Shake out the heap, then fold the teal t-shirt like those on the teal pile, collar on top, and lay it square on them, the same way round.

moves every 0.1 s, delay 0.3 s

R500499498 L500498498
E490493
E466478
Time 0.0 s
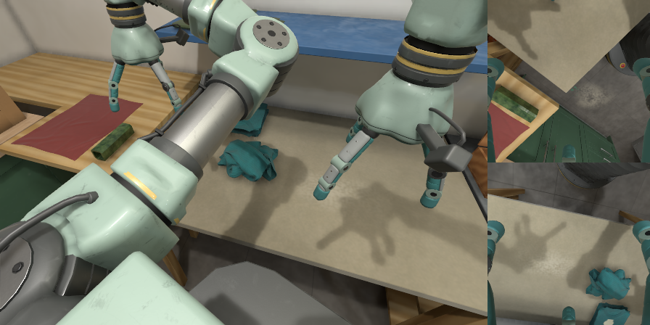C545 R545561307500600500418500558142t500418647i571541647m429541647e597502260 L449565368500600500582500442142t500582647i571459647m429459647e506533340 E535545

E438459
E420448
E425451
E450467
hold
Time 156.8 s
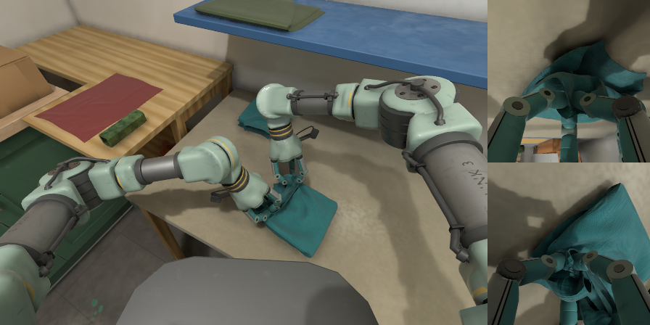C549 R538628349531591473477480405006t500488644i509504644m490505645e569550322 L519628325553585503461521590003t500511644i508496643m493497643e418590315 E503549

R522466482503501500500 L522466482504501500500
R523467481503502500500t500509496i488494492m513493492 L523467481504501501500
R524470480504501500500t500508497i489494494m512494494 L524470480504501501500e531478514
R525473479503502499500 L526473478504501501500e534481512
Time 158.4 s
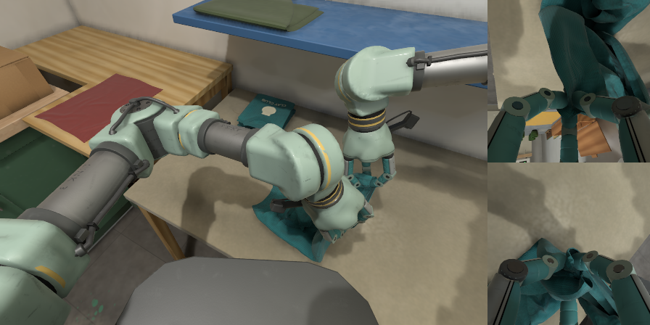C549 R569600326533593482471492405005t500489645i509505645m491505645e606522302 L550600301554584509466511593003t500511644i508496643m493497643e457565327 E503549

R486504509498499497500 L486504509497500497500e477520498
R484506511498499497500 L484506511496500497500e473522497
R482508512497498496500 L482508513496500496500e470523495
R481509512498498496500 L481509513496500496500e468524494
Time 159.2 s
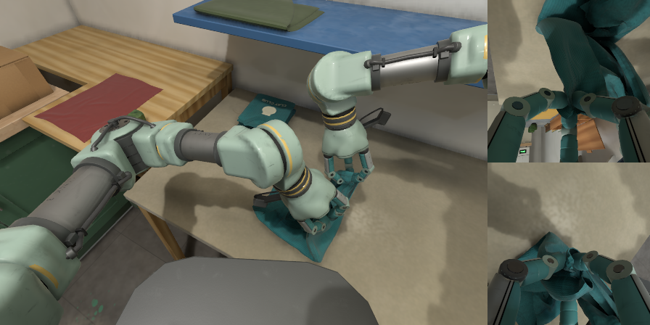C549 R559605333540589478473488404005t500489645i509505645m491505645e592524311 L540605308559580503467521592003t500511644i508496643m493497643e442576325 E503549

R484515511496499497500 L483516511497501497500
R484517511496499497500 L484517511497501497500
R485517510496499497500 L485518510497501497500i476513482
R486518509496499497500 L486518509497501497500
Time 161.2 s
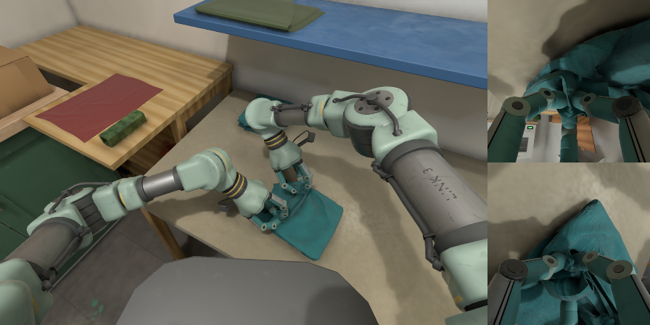C549 R542635346551576460473469409005t500489645i509505645m490505645e555558323 L523635322570571488475539589003t500511644i508496643m493497643e417603306 E503549

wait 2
Rt500508496m512493493 L500499499t500483489i478512483m522512483
R500499499t500502498i495497497m506497496 Lt500491495i487506492m512506492
R499499500t500494500i505503500m496502500 L499499500t500503501i502498501m497498501
Rt500491501i509505501m492505501 L499499500t500509503i509494504m490493504
R498499500t500491502i510506502m491505502 L498499501t500510503i510493504m488492504
R499499500i507504502m494504502 Li509494503
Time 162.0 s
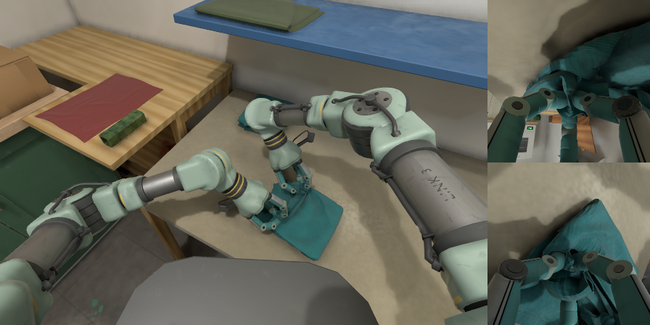C549 R542635346551576460473469409008t500487645i509505645m490505645e555558323 L523635322570571488475539589004t500512644i509496643m492496643e417603306 E503549

R499499500t500498501i502502501m498502501 L498499500t500503501i504498501m496498501
R499499500t500496500i503502500m497502500 L499499500t500503500i504498500m497498500
Rt500497500 L499499500
R498499500 L499499500m498499500
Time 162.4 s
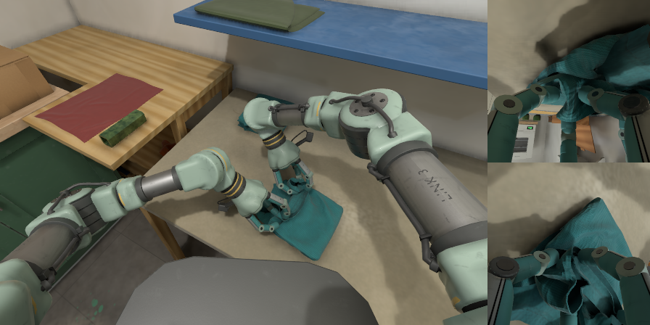C549 R542635347551576460473469409026t500479647i518511647m482510647e554559323 L523635322570571488475539589027t500521647i519489647m481489647e416603306 E503549

R497498501500500501500 L497499501500500501500t500501500
R495498502501500502500 L496499502500500502500
R494498503502500503500 L494499504500500503500
R493499505503500504500 L493499505500499503500
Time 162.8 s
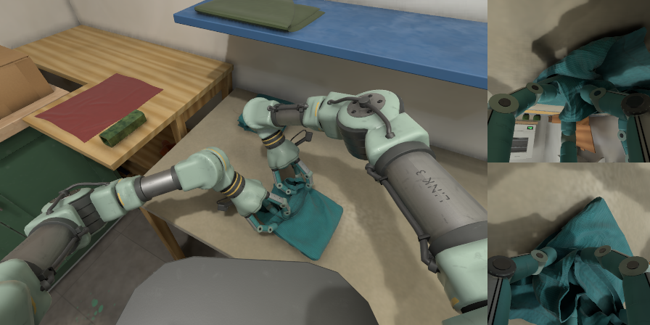C549 R541635347551576460473469409031t500476647i521512646m480512647e553559323 L522635323569571488475539589032t500524647i521488647m480488647e416603306 E503549

R491499506503500505500 L491499506501499504500
R490498507503501505500 L491498507501499504500
R489498507503501505500 L490498507501499504500
R490498507503500505500 L490498507501499504500
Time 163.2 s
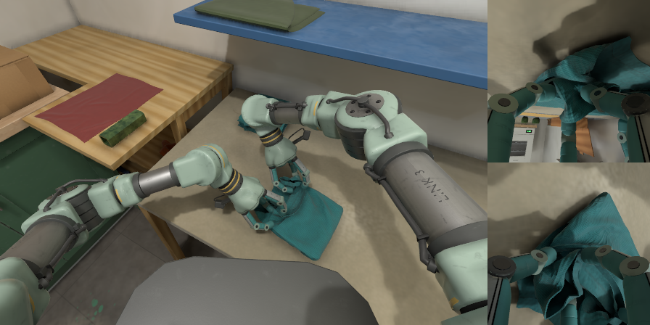C549 R538635350548579462475471408032t500476647i521512646m479512647e552559323 L519635325567573488473538588032t500524647i521488647m480488647e415601307 E503549

R490499507503500505500 L490499507501499505500
R491498506504500505500 L491498507501499505500
R491498506504500506500 L491498507500499505500
R492497506504499506500 L491498506500498505500
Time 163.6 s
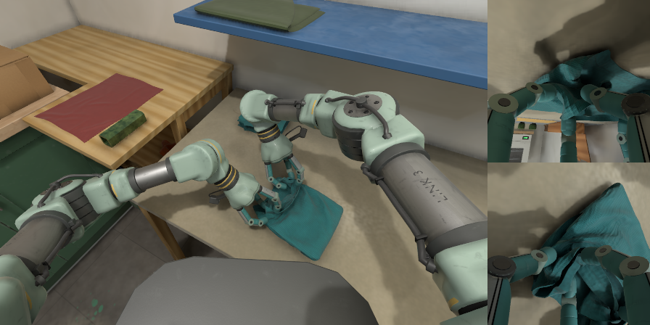C549 R533635353542584464476472407032t500476647i521512646m479512647e551560323 L515635328562578490470535589032t500524647i521488647m480488647e413598308 E503549

R492496506504499506500 L490497507501497506500
R492496505504499506500 L491496507501497506500
R492495505504499506500 L491496507501497506500
R492495505503499506500 L492495506501497505500
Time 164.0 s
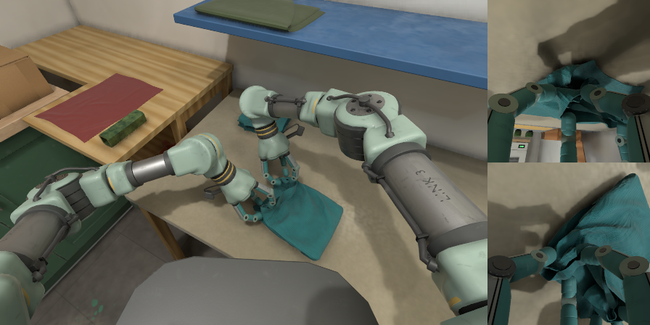C549 R530635355537587468478475406032t500476647i521512646m479512647e552559323 L512635330558581492466533588032t500524647i521488647m480488647e412594310 E503549

R493494505503499506500 L492495505501497506500
R493494504503499506500 L492494505501498506500
R493494504504498506500 L493493505500498505500
R494494504504498505500 L493493505500498504500
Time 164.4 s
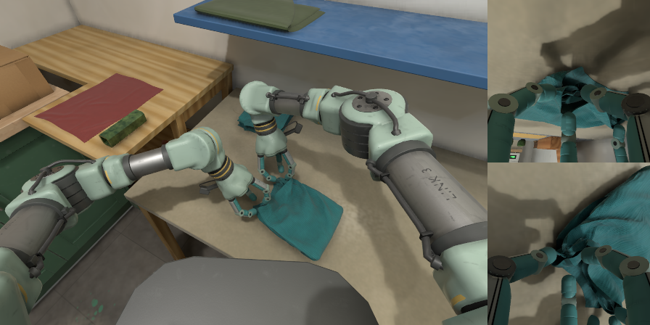C549 R527634358531591472481477404032t500476647i521512646m479512647e553558323 L508634333553585495460530587032t500524647i521488647m480488647e412591312 E503549

R494492504504498505500 L493491505500497503500
R494490503504498505500 L493490504501497503500
R495489503504498506500 L494488504500497503500
R495488503504497505500 L495487503500498504500
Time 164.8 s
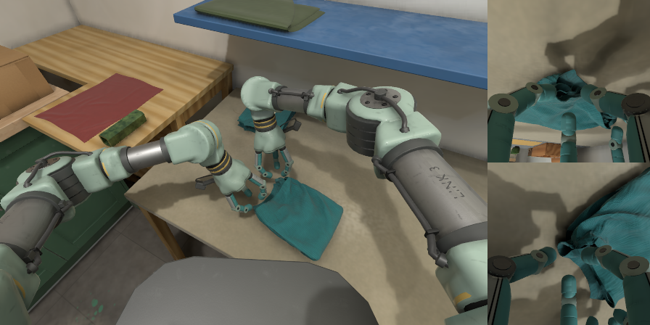C549 R524632360524594478485481403032t500476647i521512646m479512647e555557323 L505631336548588497456527586032t500524647i521488647m480488647e411587313 E503549

R496489502504498505500 L496487503500498503500
R496489502503498504500 L497487503501498503500
R498491501502499504500 L497489502500498502500
R498492501502499503500 L498490501500498502500
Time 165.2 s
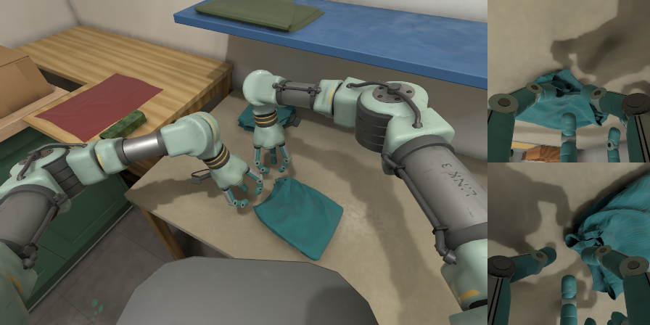C549 R522628362520596482489484402032t500476647i521512646m479512647e559555323 L503628337545589498453525584032t500524647i521488647m480488647e411582315 E503549

R499494500502499502500 L499493500
L499495500
hold
R501498498500500501500
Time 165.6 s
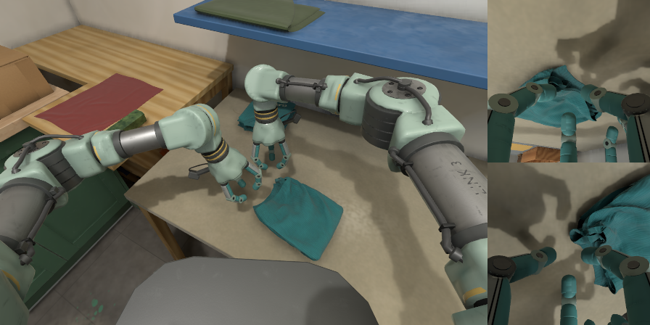C549 R521626363516598486491487401032t500476647i521512646m479512647e561553323 L502625338543590499450524583032t500524647i521488647m480488647e410579316 E503549

hold
hold
hold
R501499499500499500500t500496500i503502500m496502500 Lt500504500i503498500m496498500
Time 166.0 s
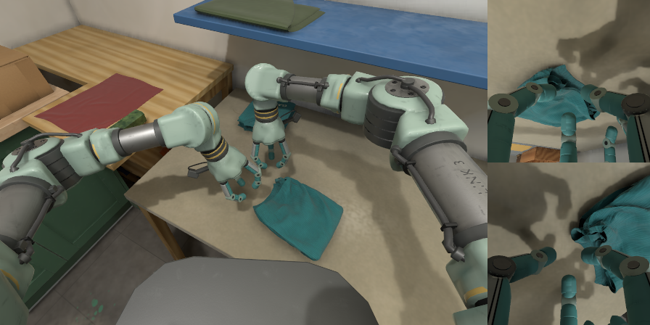C549 R521626363515598486491487401032t500476647i521512646m479512647e562553323 L502624338543590499450524583032t500524647i521488647m480488647e410578316 E503549

R501499499500498500500t500489500i509505500m491505500 L501499498t500511500i509495500m490495500
R501499498499496501500i509505500m491505500 L502499498500500501500m491495500
R502499498498494502500 L502500497
R504500498498492503500 L502500497
R505500498497490504500 L502501496
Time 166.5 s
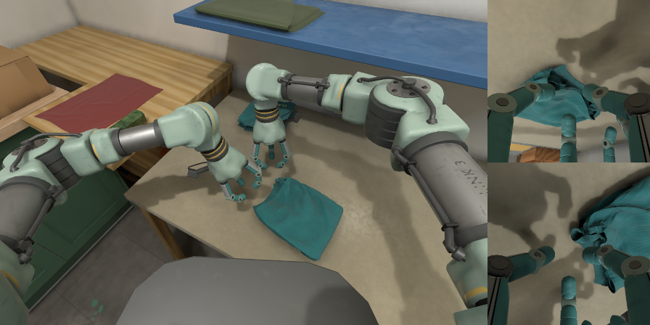C549 R521626363515598486493487401044t500469647i525515647m475515647e562553323 L502624338543590499450524583044t500531647i526485647m474485647e411578317 E503549

R505501497497488504500 L503501495501501501500
R505501496496486505500 L504501495
R506501497496485505500 L504501495
R506500497496485505500 L504501495500500501500
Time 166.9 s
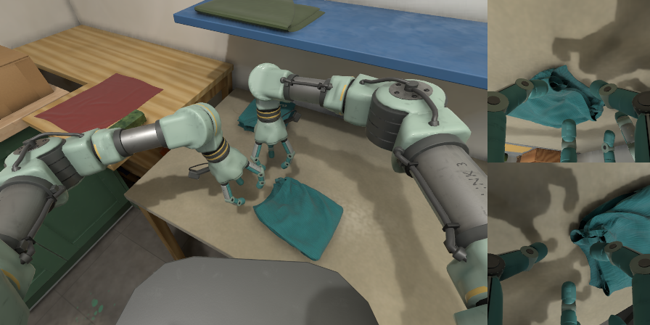C549 R522626362513598484506483402053t500465647i530517647m470517647e564555323 L502625337542591499450524583053t500535647i530483647m470483647e411579317 E503549

R505501497496485505500e503505498 L504502495500500501500
R505501497497485505500 L503501495
R505501497496485505500 L503501495501500501500
R505500498496486505500 L503501495
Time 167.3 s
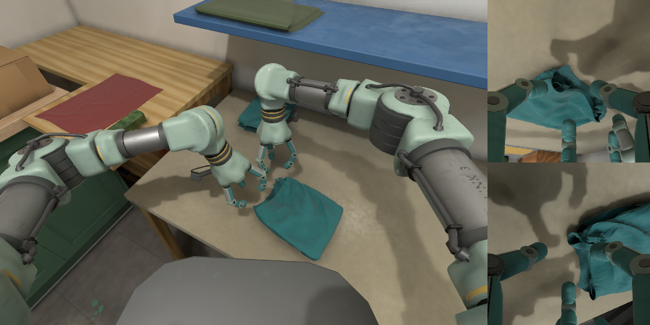C549 R524627362510598481522479405053t500465647i530517647m470517647e566557322 L503626336541591500450522584053t500535647i530483647m470483647e412579317 E503549

R505501497496486505500 L504502495501501501500
R506501497496485505500 L504502495500501501500
R506501497496485505500 L503502495
R506501497496485505500 L503501495500500501500
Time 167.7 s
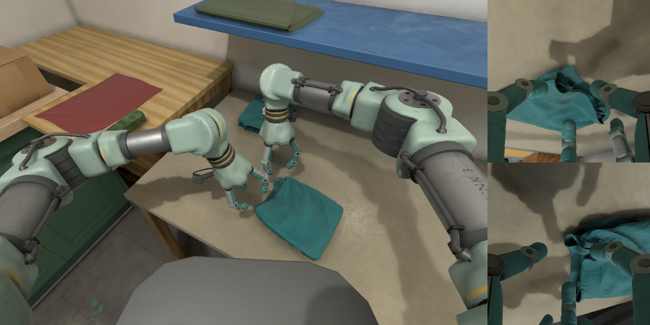C549 R525627361508597478541477412053t500465647i530517647m470517647e568559322 L504627335540592500450521584053t500535647i530483647m470483647e413579318 E503549

R505501497497485505500 L503501495501500501500
R505501497496485505500 L504501495501500502500
R505501497496485505500 L503502495
R505501497496486505500 L503502495
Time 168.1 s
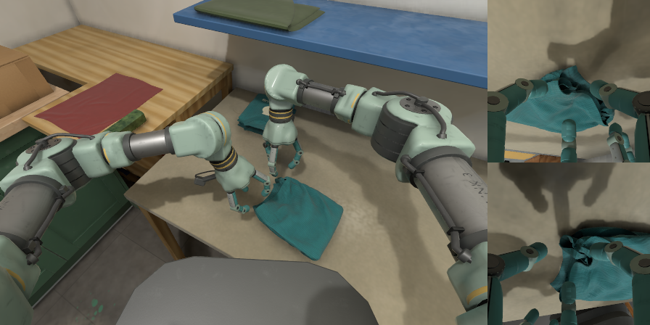C549 R527628361506597475558476422053t500465647i530517647m470517647e569561321 L505628333539592500451521584053t500535647i530483647m470483647e415579318 E503549

R505501497496485505500 L503502495
R505501497496485505500 L504501495500501501500
R505501497496485505500 L504501495
R505501497496486505500 L503501495
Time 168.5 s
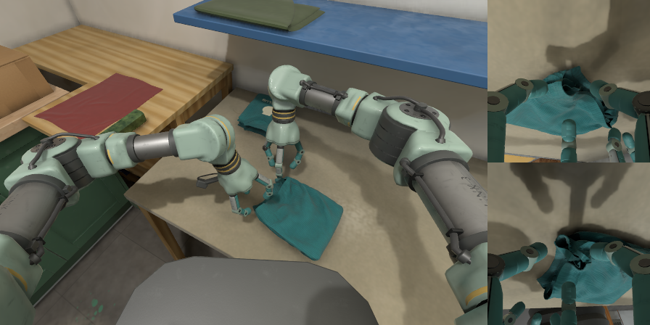C549 R529629360505596471572477435053t500465647i530517647m470517647e569564321 L506629332537593501450519585053t500535647i530483647m470483647e416580318 E503549

R505500497497487505500 L503501496501500501500
R504500498497488505500 L502501496
R503500498498490504500 L502501496
R502500498498492503500
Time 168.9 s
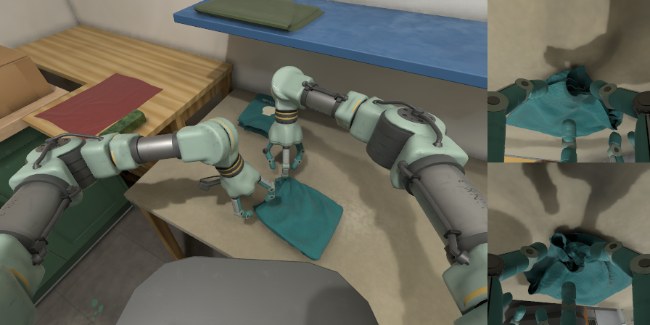C549 R530630359505594467584479451053t500465647i530517647m470517647e568566321 L508630331536593500451519585053t500535647i530483647m470483647e417580319 E503549

R502500497499494501500 L502500497
R502499498499496501500e493506500
L501499498
L500499499500500501500
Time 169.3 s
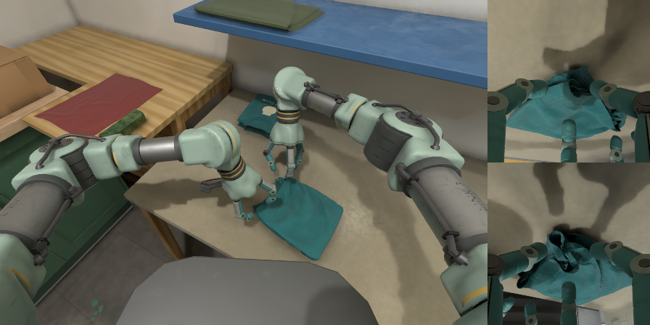C549 R531630359504594465591482462053t500465647i530517647m470517647e567567321 L508630330536593501451518585053t500535647i530483647m470483647e418580319 E503549

hold
hold
hold
hold
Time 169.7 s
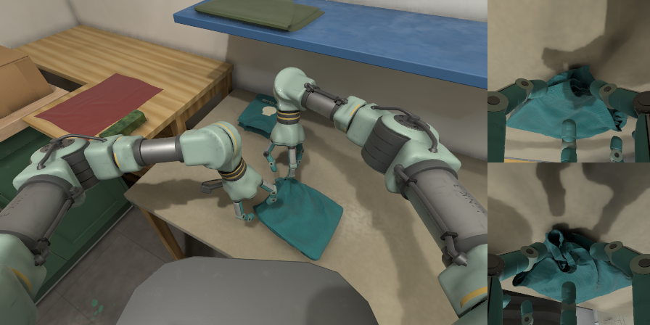C549 R532631359505593464592482465053t500465647i530517647m470517647e567568320 L508631330535594501451518585053t500535647i530483647m470483647e419580319 E503549

R499498498
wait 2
R500500498 L501500499
R500501497 L501501499
R500504496 L502504498
R501506495 L503506499
